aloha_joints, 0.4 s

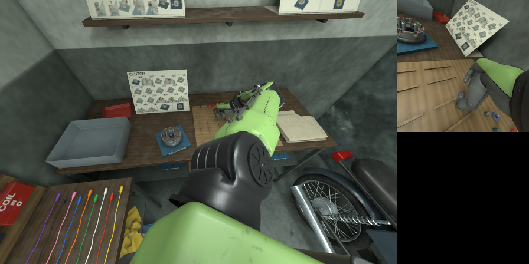R joints -50 74 45 40 92, 204 -705 89, 6 11 -99, 96 -29 3, 15, tips 17 25 106, 18 67 108, 6 43 74, -10 40 66. Torso joints 842. Base. Head -66 52. Camera 80 -69 740, 25 -56 -79, -91 -41 0
[-0.871, 1.298, 0.782, 0.701, 1.600, 0.16, 0.017, 0.025, 0.106, 0.018, 0.067, 0.108, 0.006, 0.043, 0.074, -0.010, 0.040, 0.066, 0.842, 0.000, 0.000, 0.000, -1.153, 0.909]

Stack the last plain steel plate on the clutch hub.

[-0.854, 1.208, 0.628, 0.690, 1.748, 0.14, 0.017, 0.026, 0.107, 0.018, 0.067, 0.108, 0.006, 0.043, 0.075, -0.010, 0.040, 0.067, 0.842, 0.000, 0.000, 0.000, -1.152, 0.909]
